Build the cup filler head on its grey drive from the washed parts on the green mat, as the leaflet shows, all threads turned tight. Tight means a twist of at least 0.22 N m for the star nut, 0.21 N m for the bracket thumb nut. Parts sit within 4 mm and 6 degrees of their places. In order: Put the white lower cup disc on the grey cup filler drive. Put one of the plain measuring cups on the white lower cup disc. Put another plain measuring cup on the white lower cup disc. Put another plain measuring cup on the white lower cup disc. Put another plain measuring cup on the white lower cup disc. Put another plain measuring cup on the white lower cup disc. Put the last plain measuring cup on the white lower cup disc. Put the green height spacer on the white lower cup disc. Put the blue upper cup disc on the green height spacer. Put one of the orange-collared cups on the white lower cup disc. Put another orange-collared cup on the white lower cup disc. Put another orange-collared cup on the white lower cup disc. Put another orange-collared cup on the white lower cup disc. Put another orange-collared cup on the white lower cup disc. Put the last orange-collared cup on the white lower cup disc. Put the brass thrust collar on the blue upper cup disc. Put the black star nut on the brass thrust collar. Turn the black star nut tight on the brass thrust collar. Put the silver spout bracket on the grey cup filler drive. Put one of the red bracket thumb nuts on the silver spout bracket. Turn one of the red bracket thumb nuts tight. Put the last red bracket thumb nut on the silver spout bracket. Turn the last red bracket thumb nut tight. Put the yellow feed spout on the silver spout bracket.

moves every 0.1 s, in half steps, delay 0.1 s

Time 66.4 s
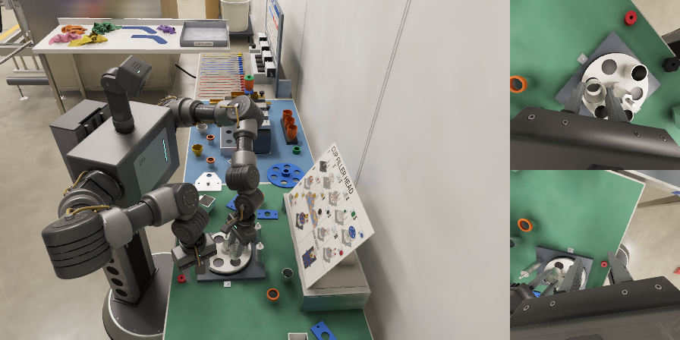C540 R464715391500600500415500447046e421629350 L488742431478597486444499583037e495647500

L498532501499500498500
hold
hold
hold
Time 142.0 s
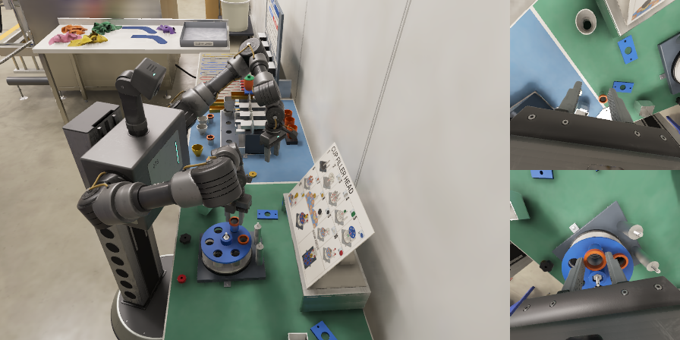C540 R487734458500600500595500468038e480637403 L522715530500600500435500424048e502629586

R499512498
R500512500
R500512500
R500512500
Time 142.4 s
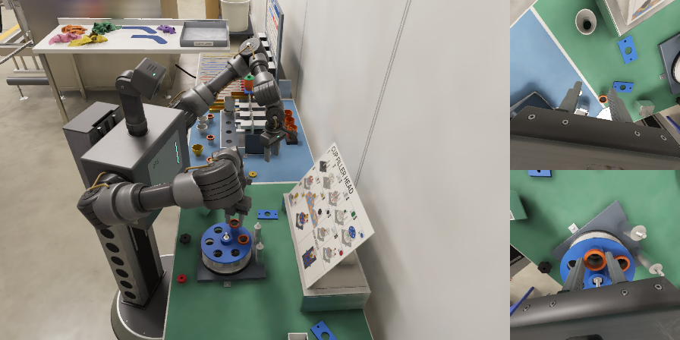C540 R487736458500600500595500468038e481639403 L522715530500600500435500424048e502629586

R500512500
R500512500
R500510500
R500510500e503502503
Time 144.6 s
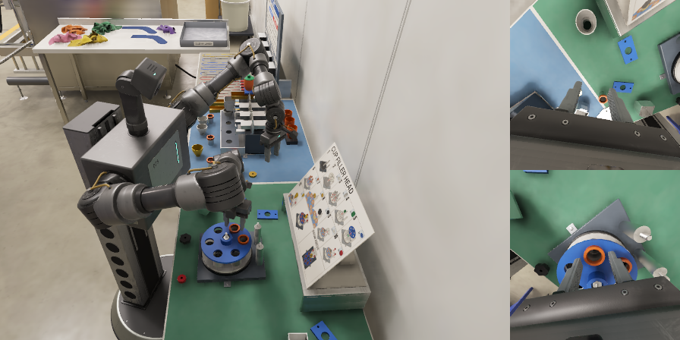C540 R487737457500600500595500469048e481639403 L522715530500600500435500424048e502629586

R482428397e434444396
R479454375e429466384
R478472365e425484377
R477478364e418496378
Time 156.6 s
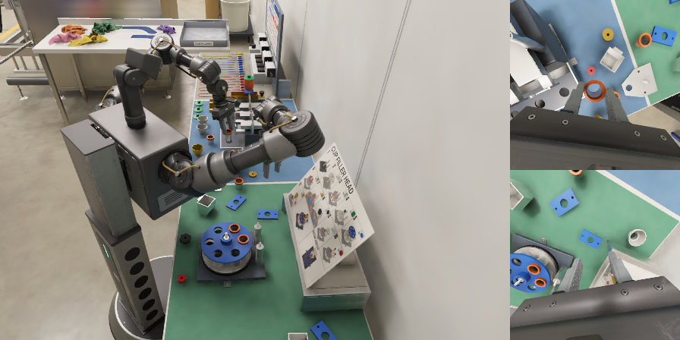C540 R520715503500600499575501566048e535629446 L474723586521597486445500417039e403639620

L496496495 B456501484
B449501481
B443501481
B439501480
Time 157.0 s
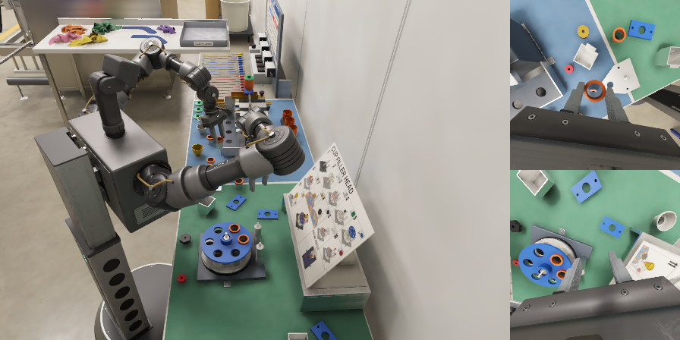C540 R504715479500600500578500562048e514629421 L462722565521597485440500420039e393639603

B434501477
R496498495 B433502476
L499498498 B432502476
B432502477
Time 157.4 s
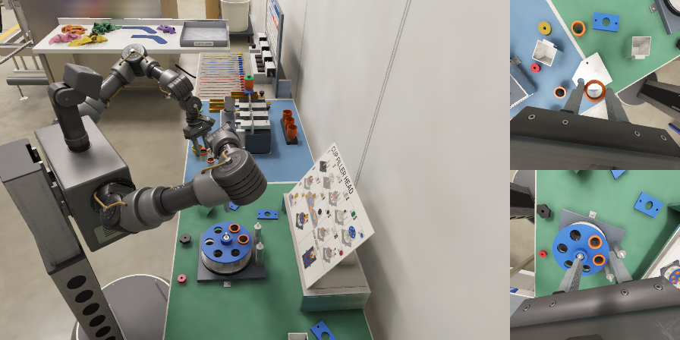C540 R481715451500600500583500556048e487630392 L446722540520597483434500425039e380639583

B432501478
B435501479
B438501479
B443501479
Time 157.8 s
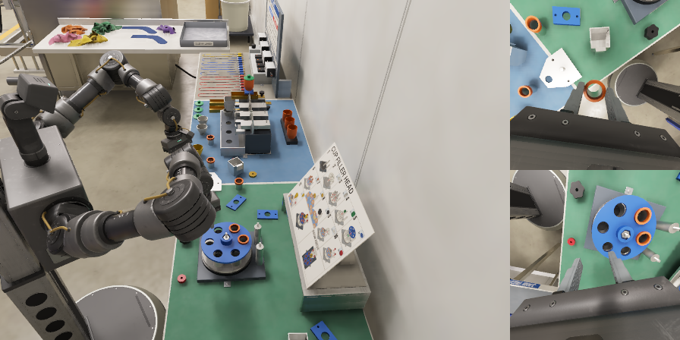C540 R460715430500600500586500551048e467630373 L430722521519597482430500429039e369639569

B450501482
R503500503 B457501485
B465501489
B473501492
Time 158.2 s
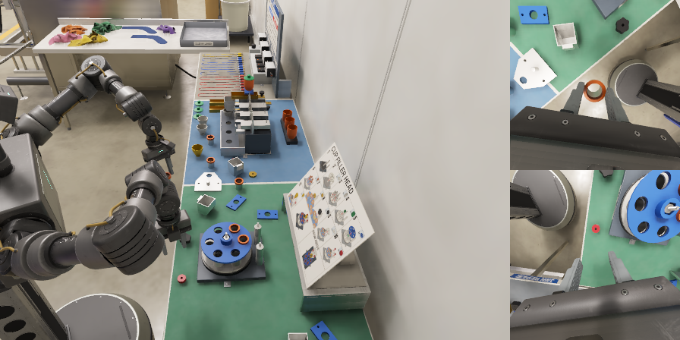C540 R441715410500600500589500546048e440629351 L416722503518597481426501433039e356639552

B483500495
B493500498
B503500493
B513500481
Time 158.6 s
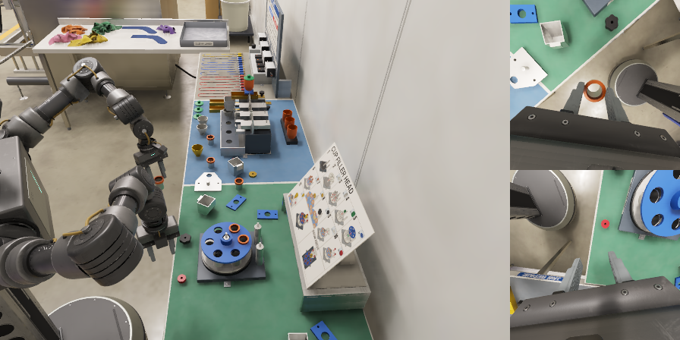C540 R437715407500600500589500545048e436629347 L413722499518597481425501434039e354639550

B523500464
R505504496 B531499450
L506502495 B538498438
L505500496500502500500 B543497432
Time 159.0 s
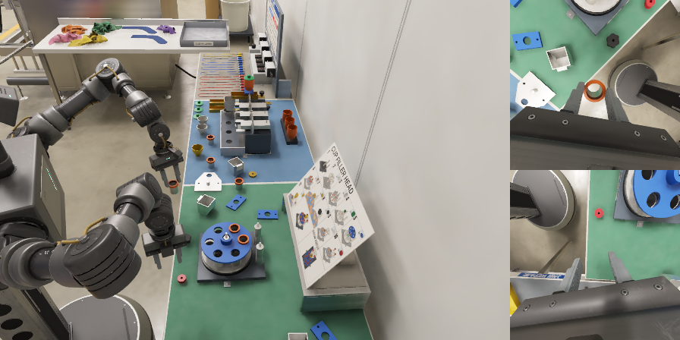C540 R444715398500600499594500535048e436629341 L431722492515597479418500442039e372639549

L503500497 B546497430
B545497431
B542498435
B536498445
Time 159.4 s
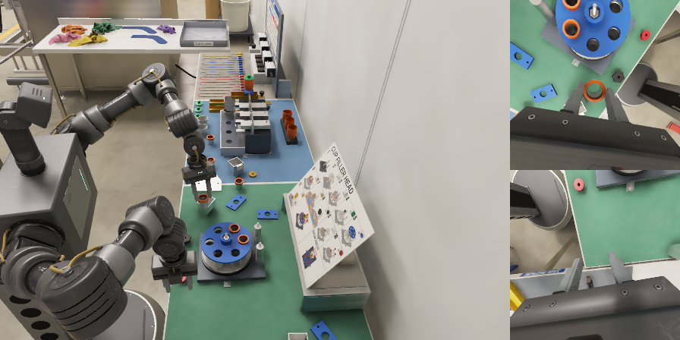C540 R454715378500600500599500514048e434630324 L461722473510597476408500462039e415639541

B529499456
B520499469
L495496504 B510500486
R497496505 L494496505
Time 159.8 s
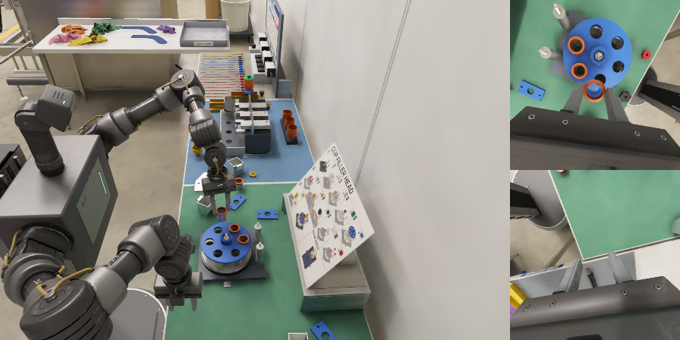C540 R458716366500600500600500503048e431630313 L476722459507597475404500473039e442639531

L494496505
hold
hold
hold
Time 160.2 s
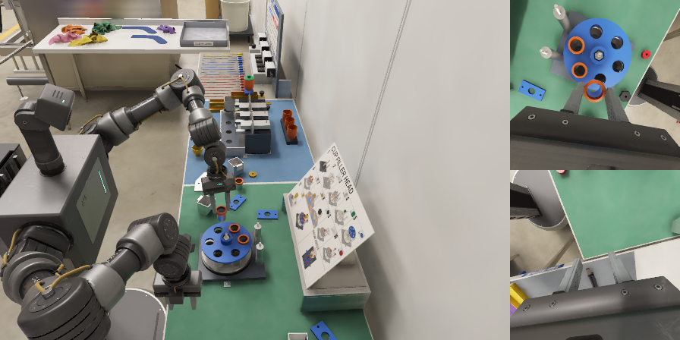C540 R458715367500600500600500503048e431629313 L476722461508596475404501473039e443639531

hold
hold
L509490479
L522480452
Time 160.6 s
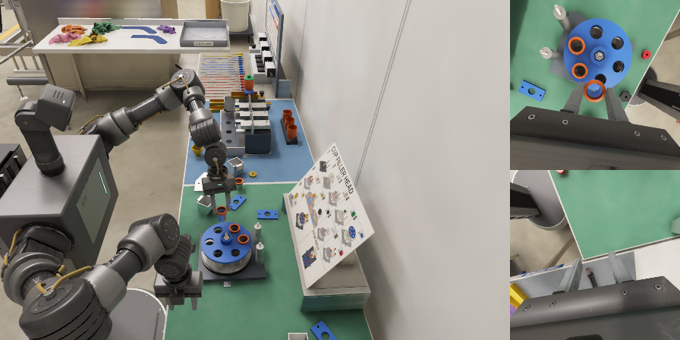C540 R458715367500600500600500503048e431629313 L476722460508597475404500473039e443639531

L535468419
L545466400
L546484397
L541510406
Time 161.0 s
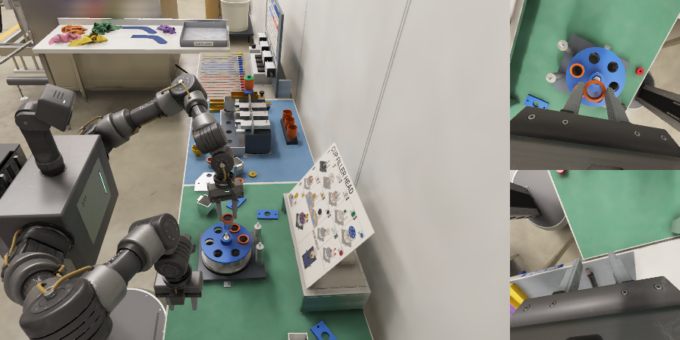C540 R458715366500600500600500503048e431629314 L485716441507597475404500473039e447637511

L529542435
L518562463
L508566488
L503554497
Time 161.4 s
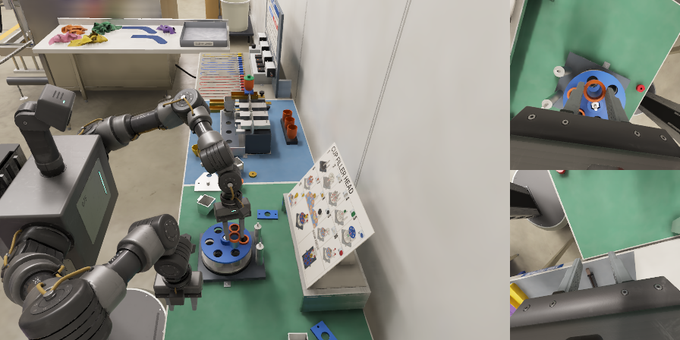C540 R458715366500600500600500503048e431629313 L489725432507597475404500473039e450642501

L500530500
L498510501500500500500
L498500501
hold
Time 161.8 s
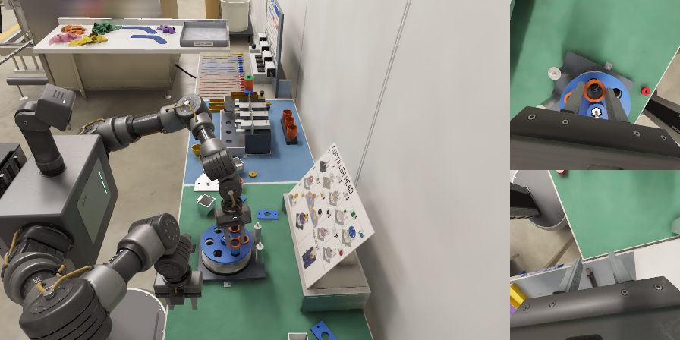C540 R458715366500600500600500503048e431629313 L489730431507597475404500473039e452647501

hold
hold
L500500500
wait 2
L502502499
hold
L502506499
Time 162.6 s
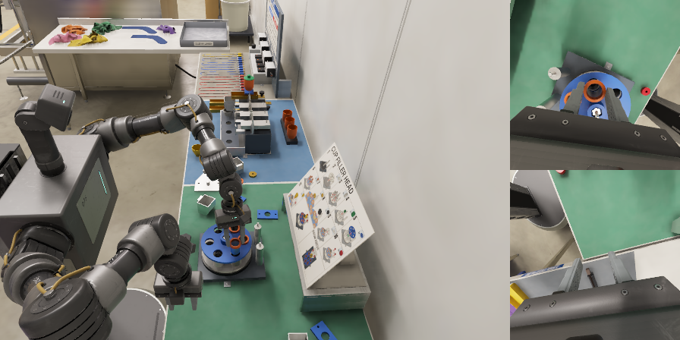C540 R458715367500600500600500503048e431629313 L489731431507597475404500473039e452647500

L500508500
L500510500
L500510500
L500512500
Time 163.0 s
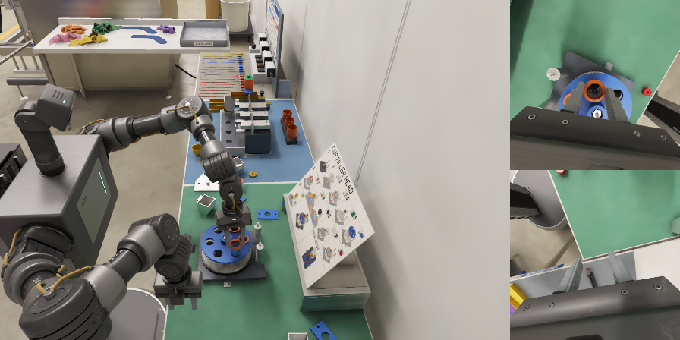C540 R458715366500600500600500503048e431629313 L489733431507597475404500473039e453649500

L498512501
L500512500
L500512500
L500512500
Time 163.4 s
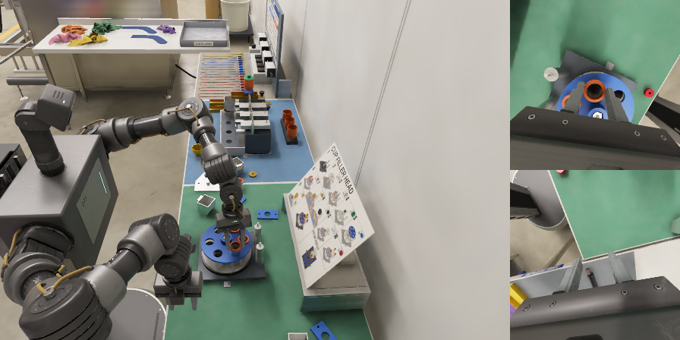C540 R458715366500600500600500503048e431629313 L489735431507597475404500473039e453650500

L500512500
L500512500
L500510500
L498510501
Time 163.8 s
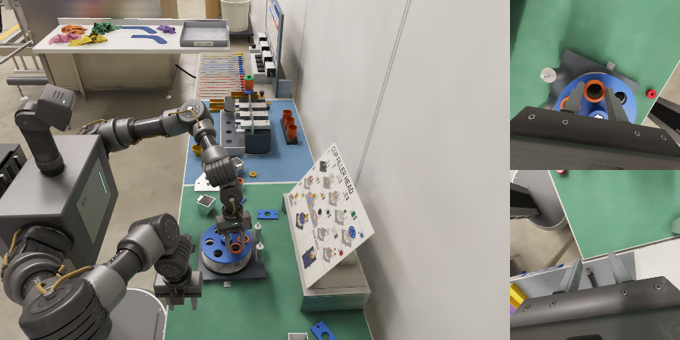C540 R458715366500600500600500503048e431629313 L489738431507597475404500473039e454652500

L498512501
L498512501
L500512500
L500512500
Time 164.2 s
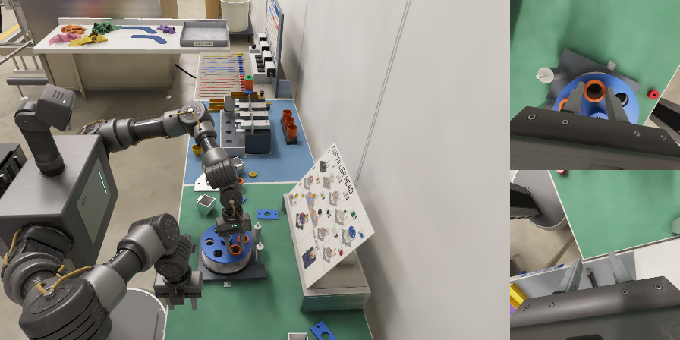C540 R458715367500600500600500503048e431629313 L489740431507597475404500473039e454654500

L500512500
L500508500
hold
hold
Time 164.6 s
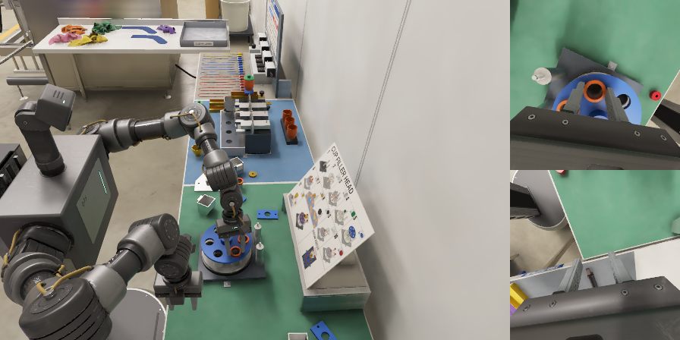C540 R458715367500600500600500503048e431629313 L489742431507597475404500473039e454655500

L500500500500500500510
hold
hold
hold
hold
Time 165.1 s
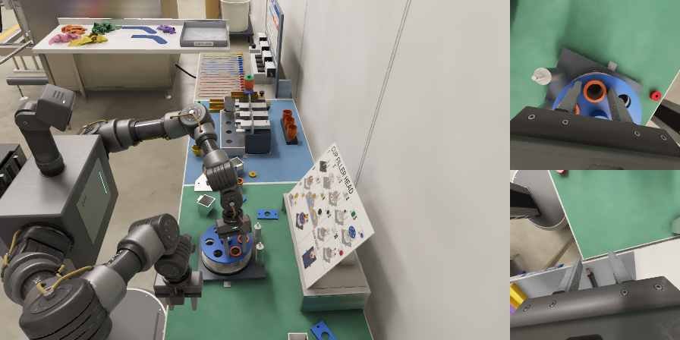C540 R458715366500600500600500503048e431629313 L489742431507597475404500473049e454655500

hold
L498472504
L497442515500498500514
L495420546500496500500e480438544
L490422580500494500500
L488448611500490500500
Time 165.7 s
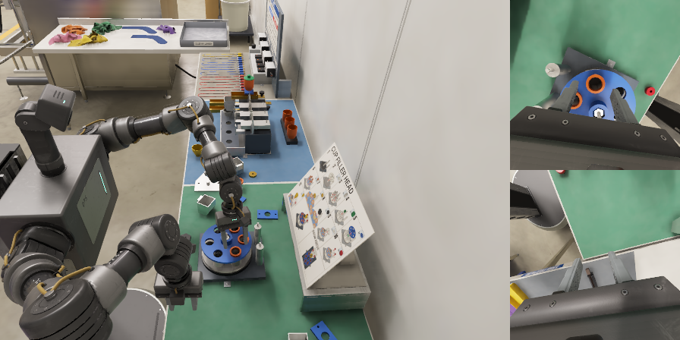C540 R458715366500600500600500503048e431630313 L489733435508597475404500471063e452648504

L485480629500490503500
L486502637500488503500
L486506639501488502500
L486506637500488500500
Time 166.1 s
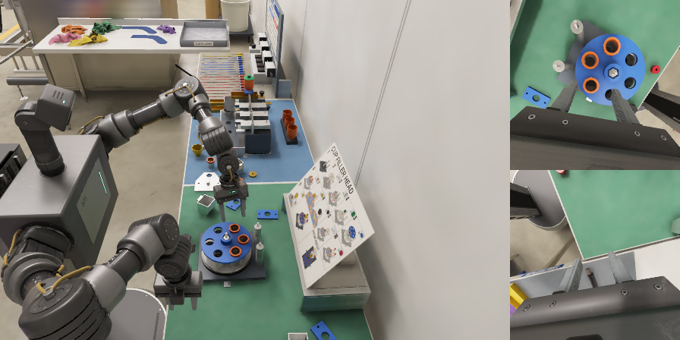C540 R458715367500600500600500503048e431630313 L486726463510597476407500463063e444643533

L483506636500490500500
L483508639501488502500e442504604
L485508638501488502500e438504593
L483510636501488502500e434508589
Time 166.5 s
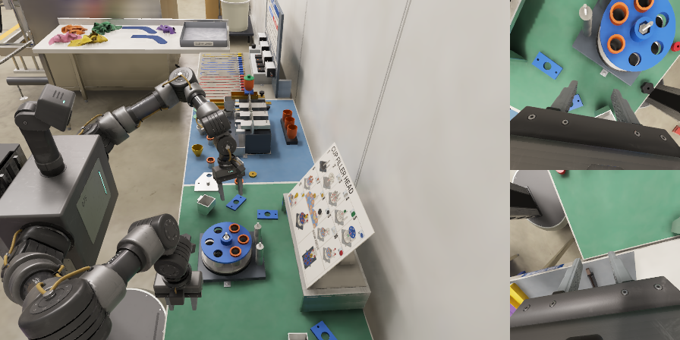C540 R458715367500600500600500503048e431629313 L483728491511597477410500456063e433644554

L479510635500488500500
L476510634500488500500
L476510637500488500500
L474512634501488502500
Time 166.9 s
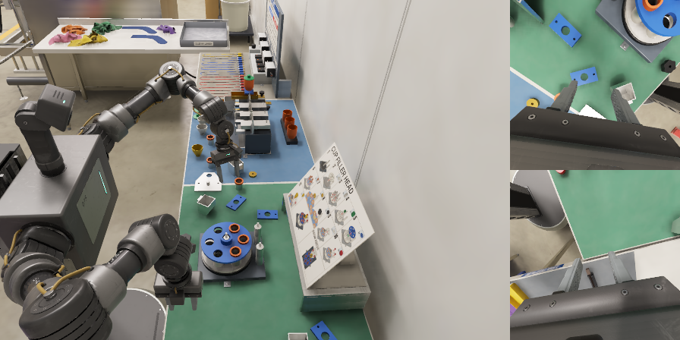C540 R458715366500600500600500503048e431630313 L478730519513596477414500449063e418649571

L471512634501488502500e428520557
L468514631501488502500e428530554
L468514634502488499500e431538549
L464516632502488499500e435534541
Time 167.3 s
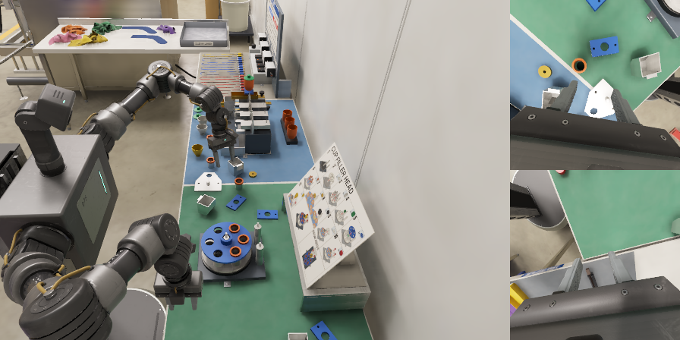C540 R458715366500600500600500503048e431629313 L472732546515596478419499442063e403655583

L462516633501488502500
L461516629501488502500
L460518630503488500500
L457518630502488499500
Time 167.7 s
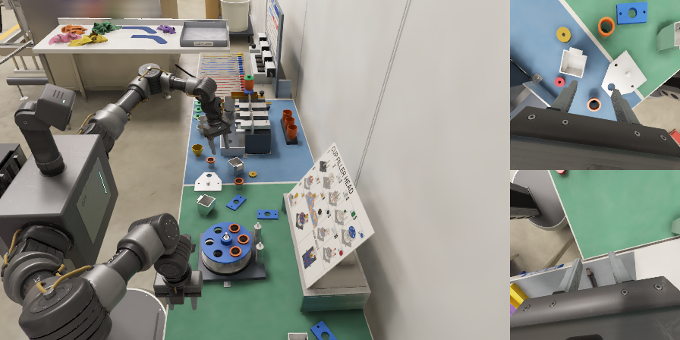C540 R458715367500600500600500503048e431629313 L466735570516597480423499436063e394659588

L455518632500488500500
L454520630500488500500
L457520627503488500500
L457524627503488500500e509502498
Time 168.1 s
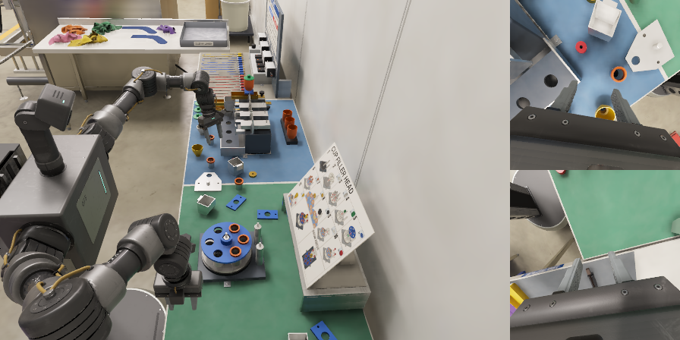C540 R458715367500600500600500503048e431629313 L455740599519596481429499429063e385665591

L460526622503490500500
L471532594503492500500
L483536557
L494524527503498500500
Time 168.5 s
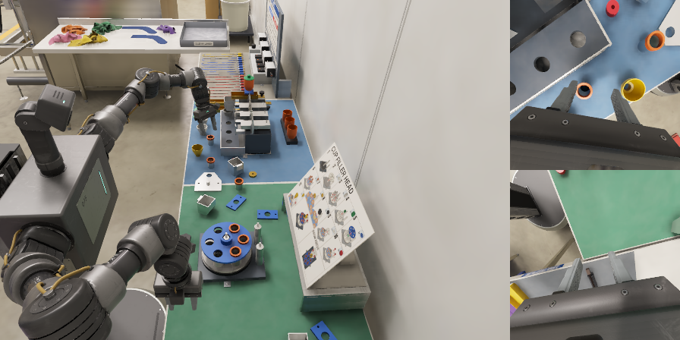C540 R458715367500600500600500503048e431630313 L448746620519596482434499425063e390666590

hold
hold
L500498500
hold
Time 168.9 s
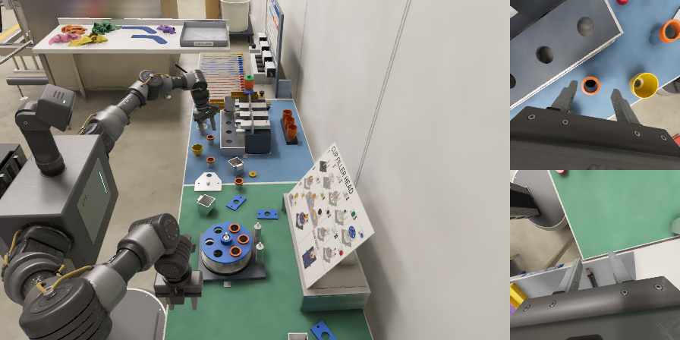C540 R458715367500600500600500503048e431630313 L447748623519597483435500424063e391667590

hold
hold
hold
L500500497
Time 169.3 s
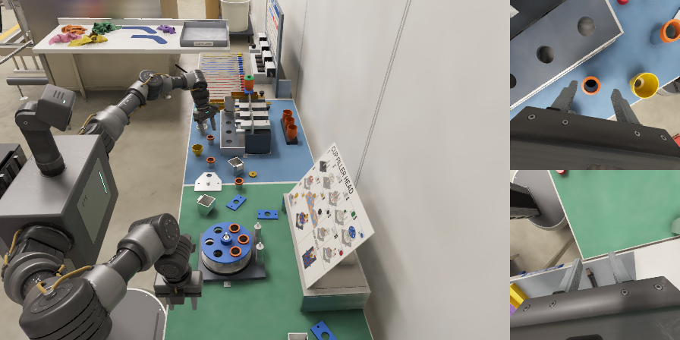C540 R458715367500600500600500503048e431630313 L447748623520597483435500424063e391667590

hold
L502500499
hold
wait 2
L501474489501500502500
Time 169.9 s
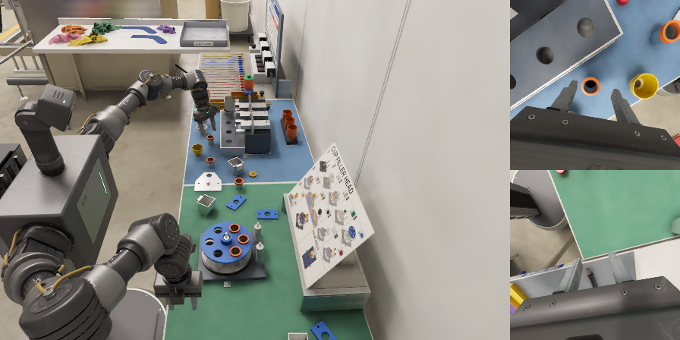C540 R458715367500600500600500503048e431630313 L447748622520597483435500424063e391667590

L502454469501500504500
L508454427507500508500
L509474389512500514500
L512492370514500517500
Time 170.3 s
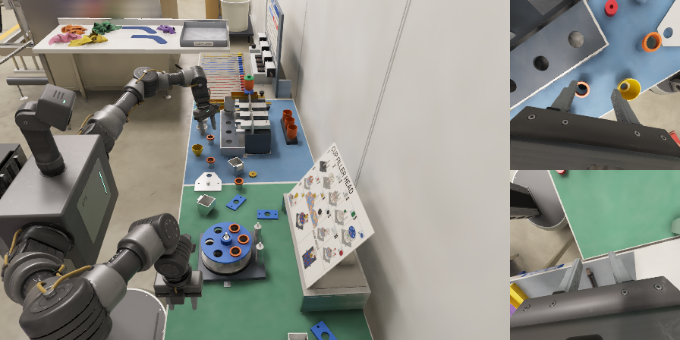C540 R458715367500600500600500503048e431630313 L449741609514598488435500424063e384664591

L514508366514500517500
L514520366512500516500
L512526373510500515500
L508534403508500512500
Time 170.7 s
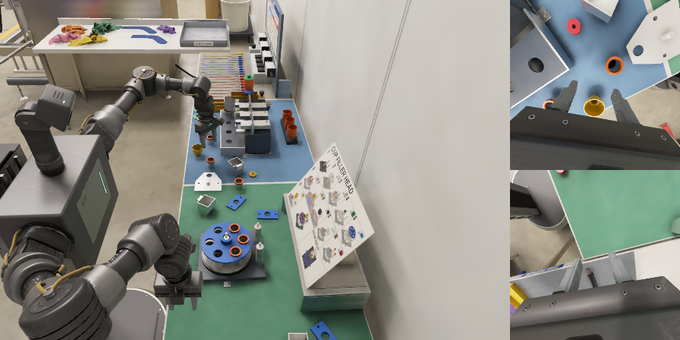C540 R458715367500600500600500503048e431630313 L451743583504600498435501424063e390662589

L503538436505500509500
L501528470
hold
hold
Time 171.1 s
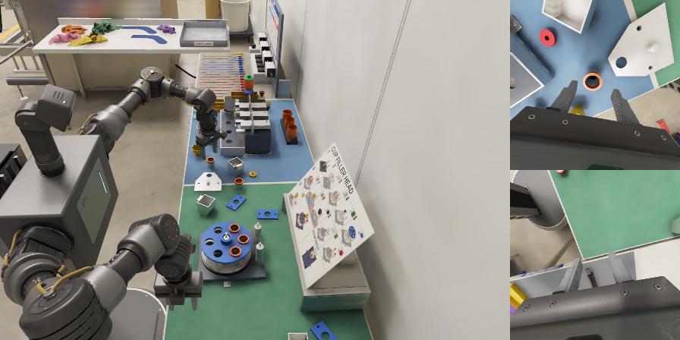C540 R458715367500600500600500503048e431630313 L452749575500600500435500424063e396663587

hold
hold
L504516502
L507532505
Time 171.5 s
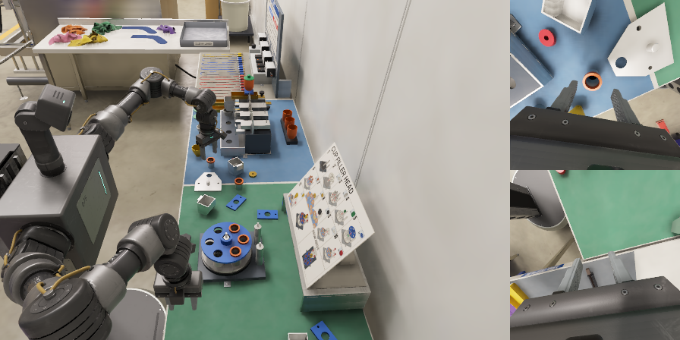C540 R458715366500600500600500503048e431630313 L452749575500600500435500424063e396663587

L507540505e513508497
L504534502
L501520502
hold
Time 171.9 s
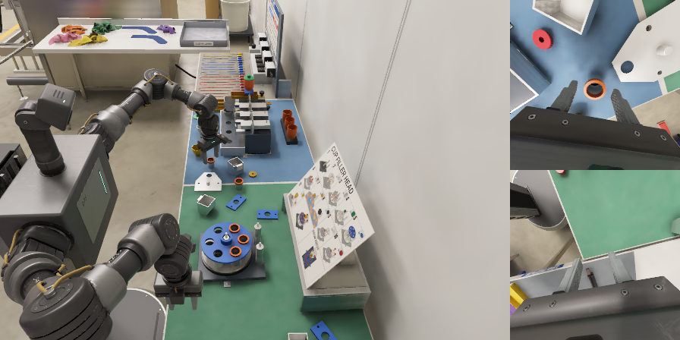C540 R458715367500600500600500503048e431629313 L453756576499600500435499424063e398665587

hold
L499498498500500500460
L500500500500500500460
L502500499500500500460
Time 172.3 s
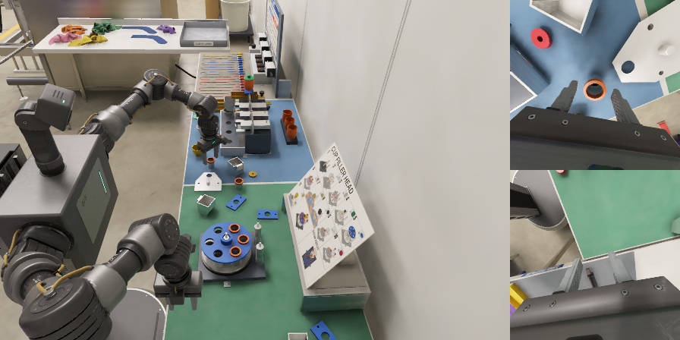C540 R458715367500600500600500503048e431629313 L453756576500600500435500424049e398665587

L500500500500500500460
L499498498500500500490
L500498500500500500490
L500498500500500500490
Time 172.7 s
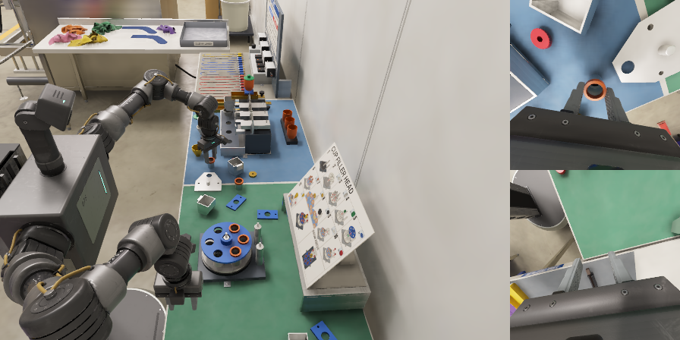C540 R458715367500600500600500503048e431629313 L453756576500600500435500424038e398665587

L500500500
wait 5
L500472497
L502442487
L506416461
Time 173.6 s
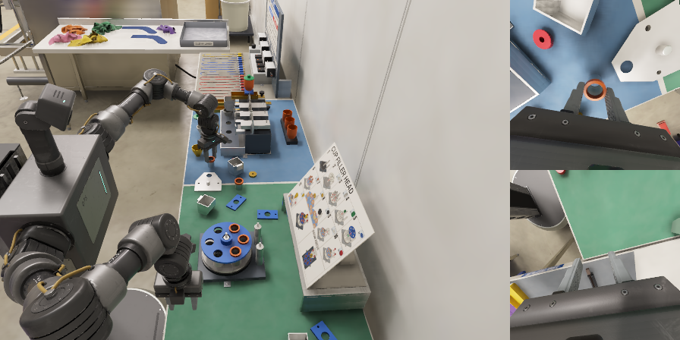C540 R458715367500600500600500503048e431629313 L453753575500600500435500424038e398664587

L509410431500500500500
L517428401e533450474
L520456379e552444460
L520476371e566450451
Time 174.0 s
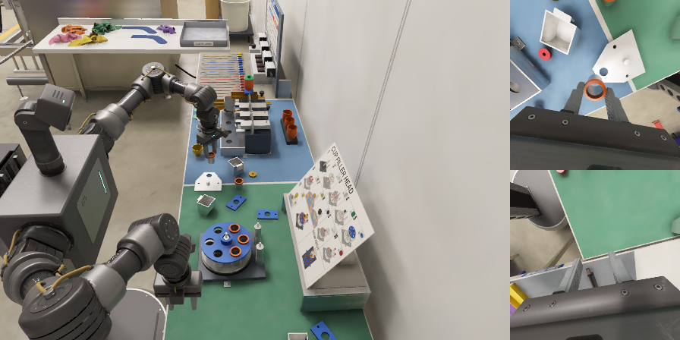C540 R458715367500600500600500503048e431630313 L456737557500600500435500424038e403653582

L521484368e570462447
L521486365e577470439
L521486365e576470432
L519486367
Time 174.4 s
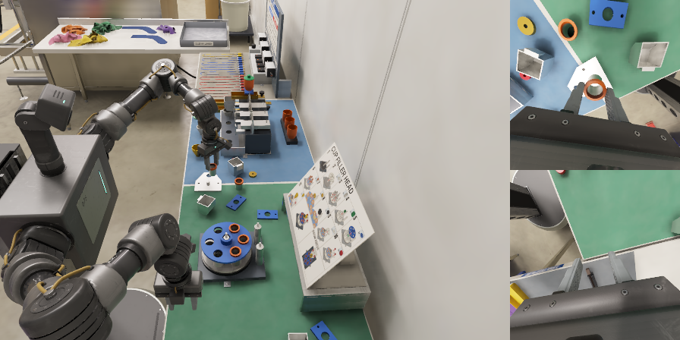C540 R458715367500600500600500503048e431629313 L460734534500600500435500424038e414648573

L521486365
L519486367
L519486367
L521486365e563480395
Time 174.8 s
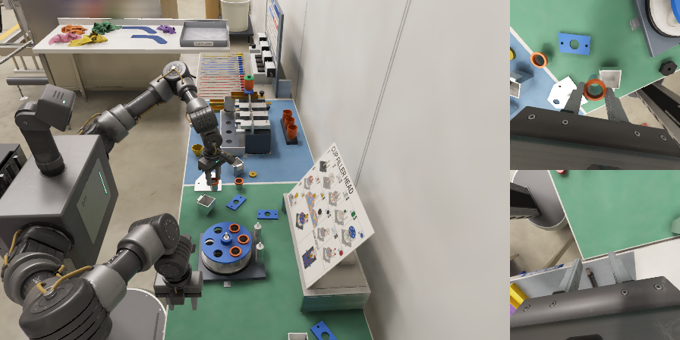C540 R458715367500600500600500503048e431629314 L465731503500600500435500424038e433642552

L522486367e556480391
L521486368
L521486368
L520492374
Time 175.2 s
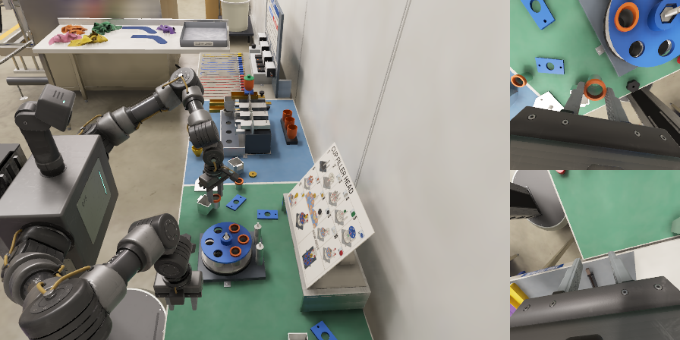C540 R458715366500600500600500503048e431629314 L469729480500600500435500424038e442639535

L518498384
L513512412
L508522442
L505518475
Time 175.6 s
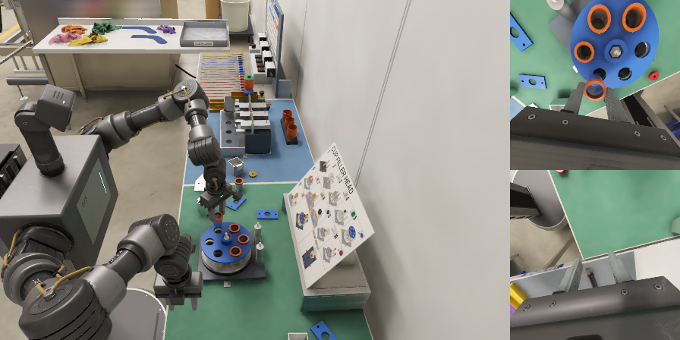C540 R458715366500600500600500503048e431629314 L472730458499600500435500424038e449640514

hold
hold
hold
hold
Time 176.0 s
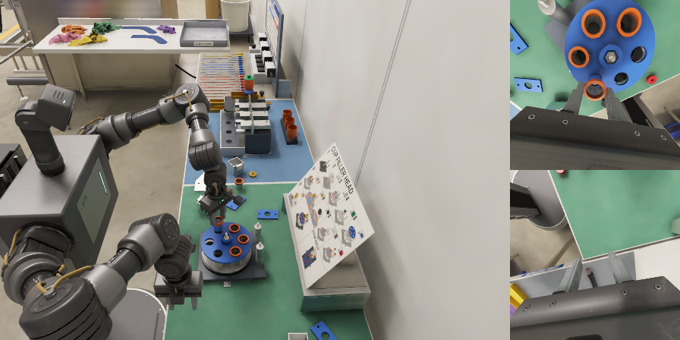C540 R458715367500600500600500503048e431629313 L473731457500600500435500424038e450642511

hold
hold
L498502501
L497504500
L497506500
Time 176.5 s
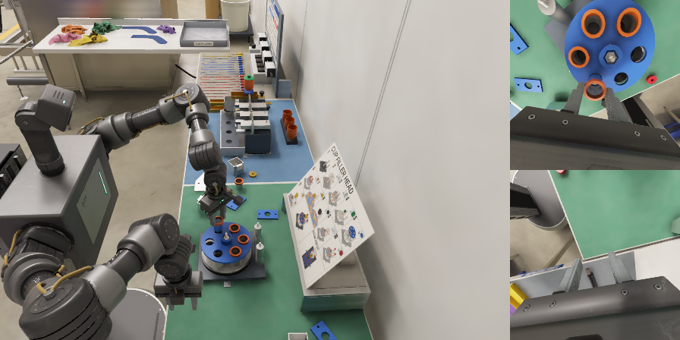C540 R458715367500600500600500503048e431630313 L472732457500600500435500424038e450642511

L500510500
L500512500
L500512500
L498510501
